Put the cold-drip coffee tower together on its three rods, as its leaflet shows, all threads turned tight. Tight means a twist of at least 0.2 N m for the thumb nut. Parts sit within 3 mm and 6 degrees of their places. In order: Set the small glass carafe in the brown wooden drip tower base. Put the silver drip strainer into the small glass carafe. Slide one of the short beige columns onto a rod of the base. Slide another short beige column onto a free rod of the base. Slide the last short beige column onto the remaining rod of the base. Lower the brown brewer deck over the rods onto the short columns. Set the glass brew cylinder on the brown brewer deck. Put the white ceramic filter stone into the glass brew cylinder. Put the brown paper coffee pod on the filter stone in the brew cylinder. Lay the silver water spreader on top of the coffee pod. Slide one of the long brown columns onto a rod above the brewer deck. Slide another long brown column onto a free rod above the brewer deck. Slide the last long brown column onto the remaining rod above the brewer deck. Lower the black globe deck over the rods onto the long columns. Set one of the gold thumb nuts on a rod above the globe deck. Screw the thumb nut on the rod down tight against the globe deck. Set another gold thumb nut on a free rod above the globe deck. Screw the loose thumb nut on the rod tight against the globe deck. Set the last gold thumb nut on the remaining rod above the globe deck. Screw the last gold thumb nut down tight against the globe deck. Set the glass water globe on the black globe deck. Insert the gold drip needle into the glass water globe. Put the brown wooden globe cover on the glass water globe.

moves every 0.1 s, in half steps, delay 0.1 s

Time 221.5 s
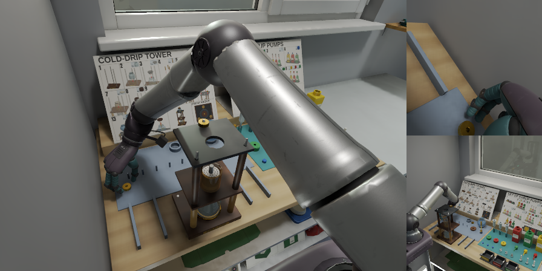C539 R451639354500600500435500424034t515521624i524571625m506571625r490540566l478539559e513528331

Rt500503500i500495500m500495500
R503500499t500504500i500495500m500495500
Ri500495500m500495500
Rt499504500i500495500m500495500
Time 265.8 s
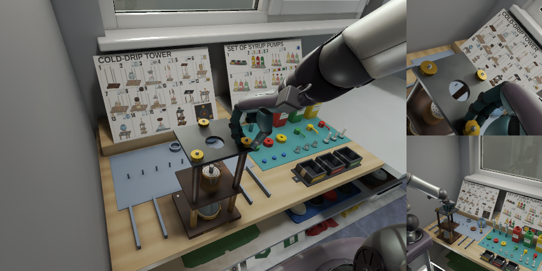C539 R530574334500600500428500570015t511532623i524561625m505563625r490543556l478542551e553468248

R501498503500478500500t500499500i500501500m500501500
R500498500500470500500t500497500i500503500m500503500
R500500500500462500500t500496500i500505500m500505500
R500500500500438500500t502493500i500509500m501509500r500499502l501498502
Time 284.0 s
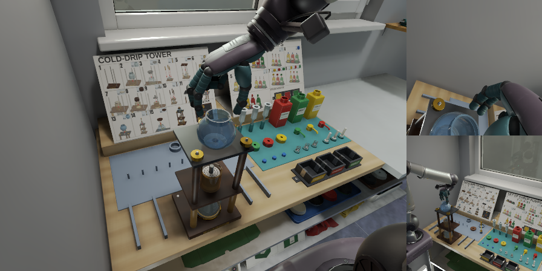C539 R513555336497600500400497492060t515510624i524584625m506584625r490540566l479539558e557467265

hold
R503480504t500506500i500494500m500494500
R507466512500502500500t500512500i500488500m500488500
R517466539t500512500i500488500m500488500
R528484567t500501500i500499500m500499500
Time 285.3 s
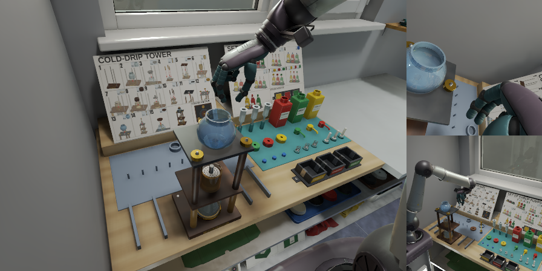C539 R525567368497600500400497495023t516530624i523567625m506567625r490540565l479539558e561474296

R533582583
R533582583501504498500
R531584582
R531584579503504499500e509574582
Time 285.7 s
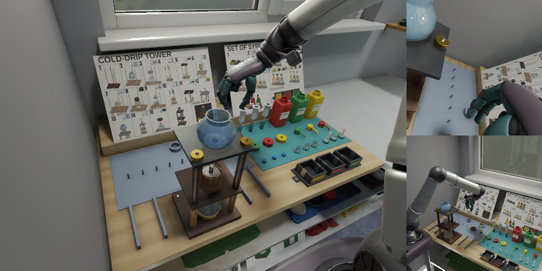C539 R530579381497600499400497497029t515525624i523570625m506569625r490540566l479539560e565485313

R529582574e508576575
R526576566502504501500e508576566
R520568554e507568554
R518558542
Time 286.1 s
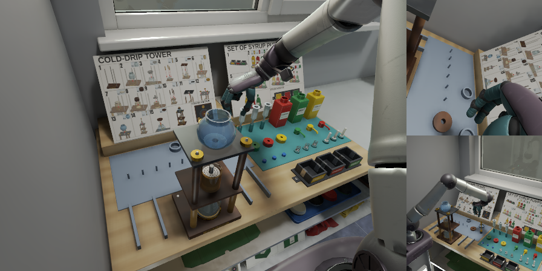C539 R536594395497600499400497499030t515525624i523570625m506569625r490540566l479539560e566498326

R512544526
R506532514
R503516504
R500506500
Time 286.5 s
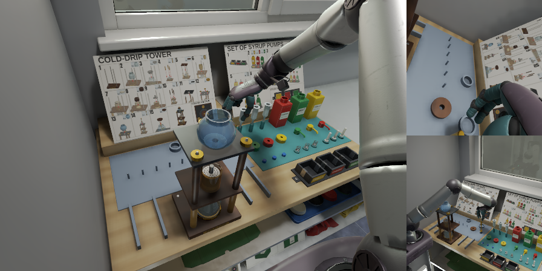C539 R539605403497600500400497500030t515525624i523570625m506569625r490540566l479539560e568507333

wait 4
R499498497
R497498496
hold
R499498497
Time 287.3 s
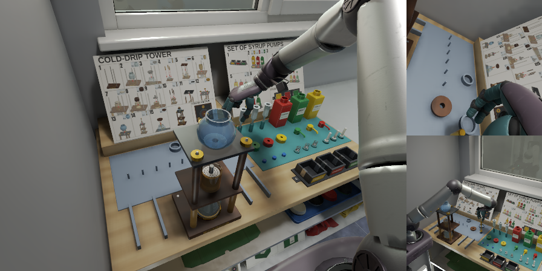C539 R539606403497600500400497500030t515525624i523570625m506569625r490540566l479539560e568507333

hold
hold
R501512498500502500500t500505500i500496500m500495500
R501524498
R500536500t500505500i500496500m500495500
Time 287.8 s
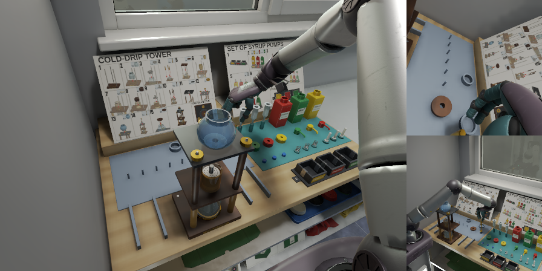C539 R539607403497600500400497501025t515527624i523568625m506566625r490540566l479539560e568508333

R500538500t500504500i500496500m500495500
R500534500t500504500i500496500m500495500
R501524498t500504500i500496500m500495500
R499514497t500504500i500496500m500495500
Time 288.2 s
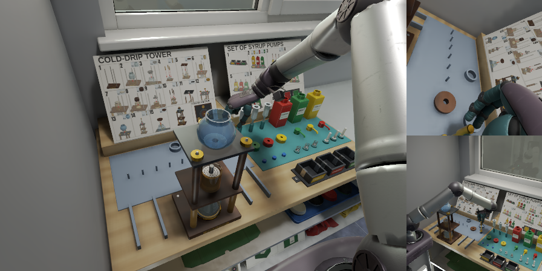C539 R539614404497600500400497501014t515532624i523563625m506560625r490540566l479539560e568511335

R499504497t500504500i500496500m500495500
Rt500505500i500496500m500495500
Rt500501500i500495500m500495500
Rt500503499i500499500m500499499
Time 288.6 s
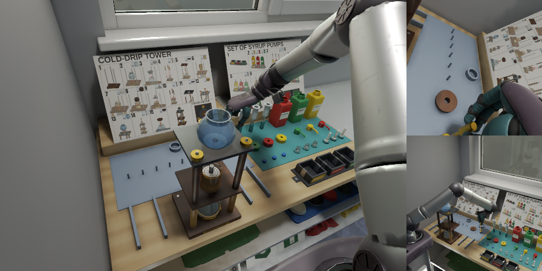C539 R538615403497600500400497501006t516536625i524559626m506555626r490540566l479539560e568512336

Rt500509497i499497499m500497498r500500498l500500498
Rt501516495i499496498m500496497r500500497
Rt501515495i499494498m500494497l501500497
Rt501513495i499493497m500495497
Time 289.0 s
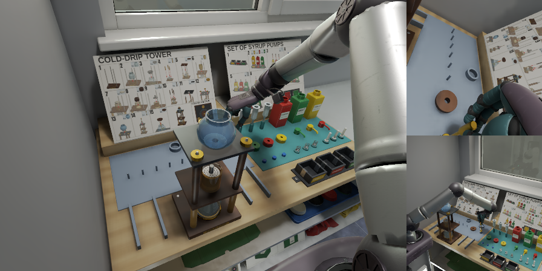C539 R538615403497600500400497501003t516538624i524559626m506553625r490540564l479539558e568512336

R501498498t501511496i498491497m500497499l501499498
Rm500499499
Ri498493497l500499498
Rm500501500
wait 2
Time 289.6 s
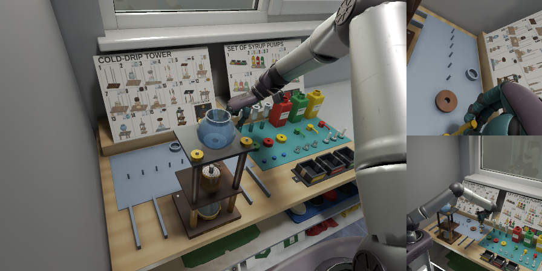C539 R539615403497600500400497501002t516539624i524560625m506553624r490540563l479538555e568512336

hold
hold
R499478497
R499454497
R501420498
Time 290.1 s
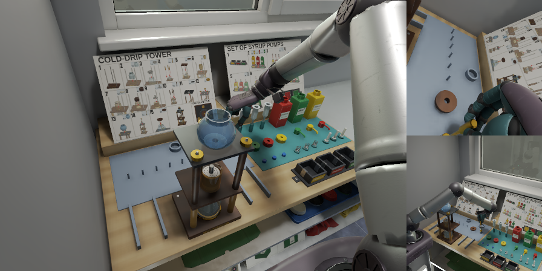C539 R539614404497600500400497501002t516540624i524561625m506554624r490540563l479538555e568512336

R501398498
R500380496
R497374492
R495372487e485444457
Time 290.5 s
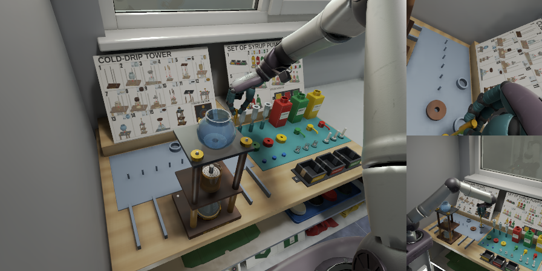C539 R539598403497600500400497501002t516540624i524561625m506554624r490540563l479538555e568504330

R494372481e484444455
R490374471e484444450
R488378461e487444445
R484382450499496502500
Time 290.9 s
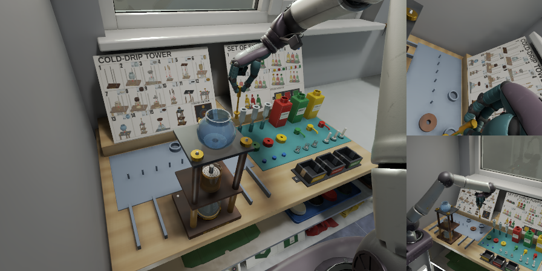C539 R537576401497600500400497501002t516540624i524561625m506554624r490540563l479538555e565493322

R481386444499490502500
R477392433499488502500
R476398426497486501500
R471406417497486501500
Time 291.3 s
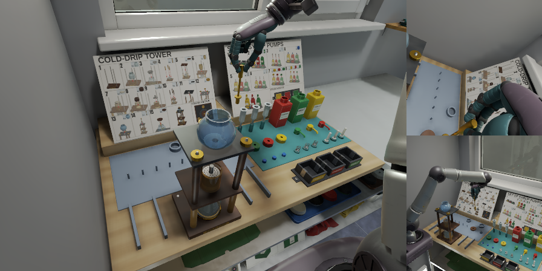C539 R533553390496600500400496496002t516540624i524561625m506554624r490540563l479538555e563483311

R468414411497486501500
R467422404499488502500
R465428398498488504500
R464432396498488504500
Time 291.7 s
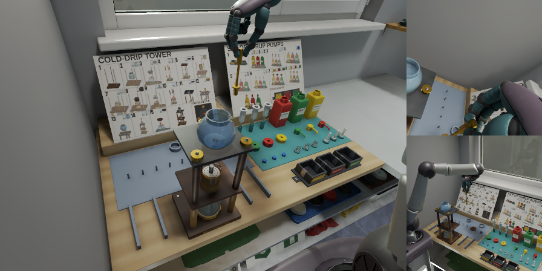C539 R528538374496600499401496488002t516540624i524561625m506554624r490540563l479538555e561475297

R463436393496486503500
R462440390497486501500
R462446390497486501500
R463456393497490501500
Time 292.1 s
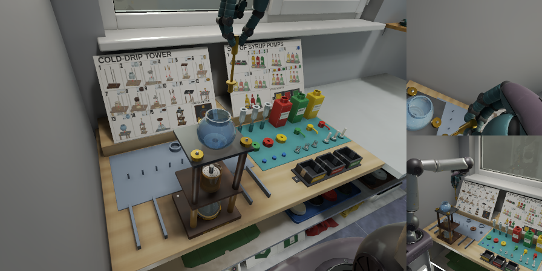C539 R521527355495600497402494480002t516540624i524561625m506554624r490540563l479538555e559469281

R466470401499492502500
R473498423
R483524447
R493536474
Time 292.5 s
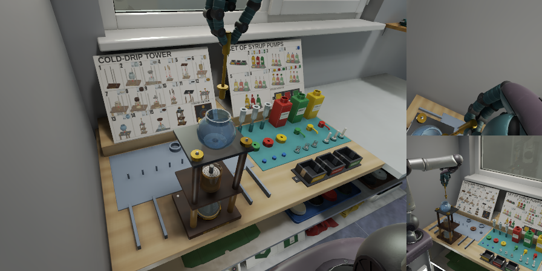C539 R515523340494600497403494475002t516540624i524561625m506554624r490540563l479538555e557467266

R500534491
R503520499
hold
R503502499
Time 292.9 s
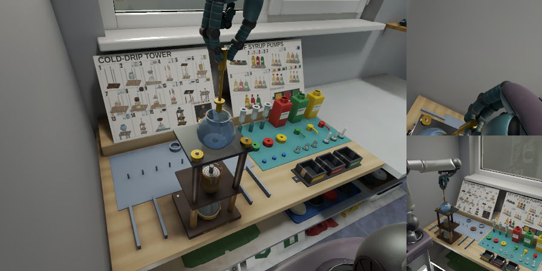C539 R514529337494600497403493475002t516540624i524561625m506554624r490540563l479538555e557467264

hold
hold
hold
hold
R503498499
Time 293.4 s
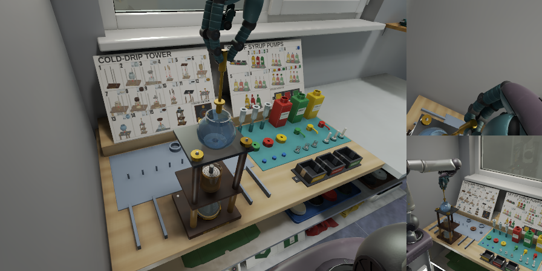C539 R514529337494600497403493475002t516540624i524561625m506554624r490540563l479538555e557467264

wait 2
R504506500499500502500
R504512500498500504500
R504516500
R503516499
R503522499
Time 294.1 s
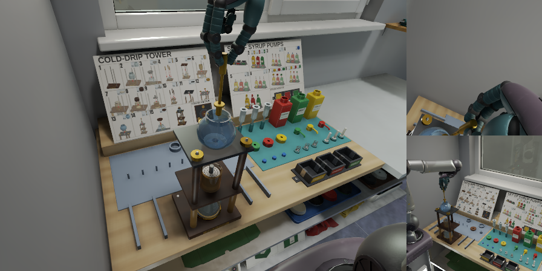C539 R514531337493600496403492475002t516540624i524561625m506554624r490540563l479538555e557467265

R503528499
R503532499
R501534498
R501532498
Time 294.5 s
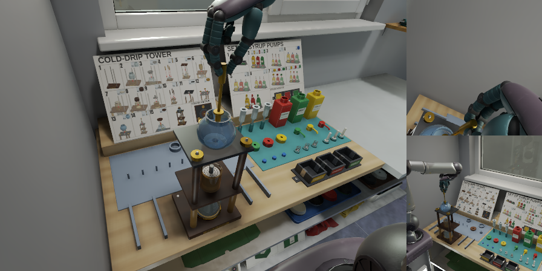C539 R514536337492600496403492475002t516540624i524561625m506554624r490540563l479538555e557467266

R501526498
R503520499
R503514499
hold
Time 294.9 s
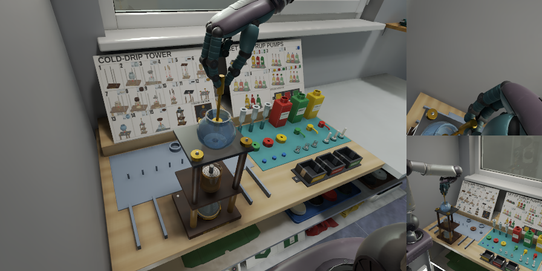C539 R514541337492600496403492475002t516540624i524561625m506554624r490540563l479538555e557467267

hold
hold
R502504496
R502508496501500503500
R502512496
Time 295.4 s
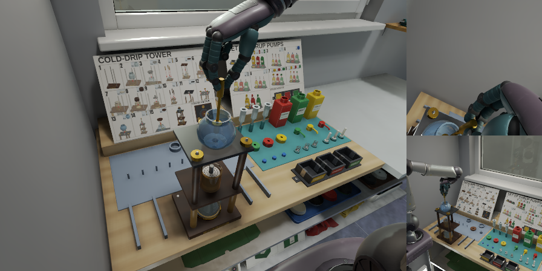C539 R514542337492600496403492475002t516540624i524561625m506554624r490540563l479538555e557467267

R503514499
R503520499
R501526498
R501532498
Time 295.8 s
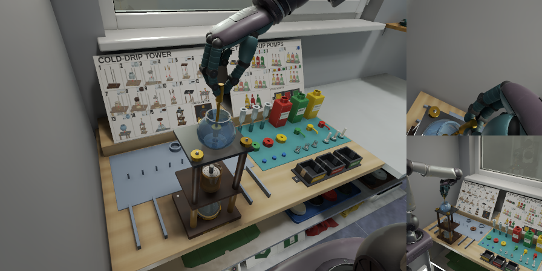C539 R514545337491600496404491475002t516540624i524561625m506554624r490540563l479538555e557467268

R501532498
R503530499
R503524499
R503520499
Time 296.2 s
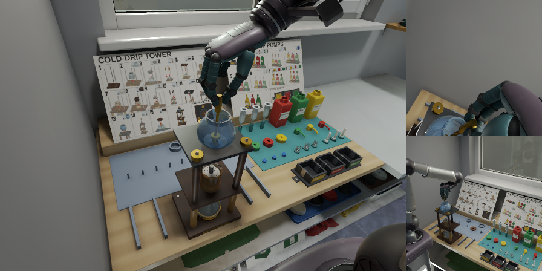C539 R514551337491600496404491475002t516540624i524561625m506554624r490540563l479538555e557467270

R501512498
R501506498
R501506498
hold
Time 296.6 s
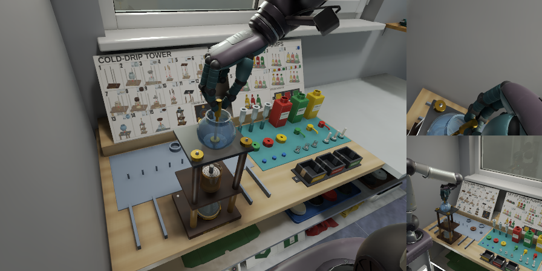C539 R514553337491600496404490475002t516540623i524561625m506554624r490540563l479538555e557468271

hold
R503486499
R503468499
R503452499
R501444498
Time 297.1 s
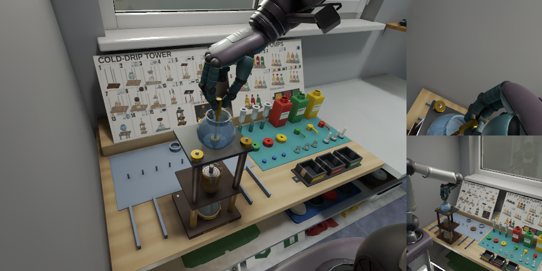C539 R514552337491600496404491475002t515540623i524561625m506554624r490540563l479538555e557468270

R501452498
R501464498
R503480499
R503490499
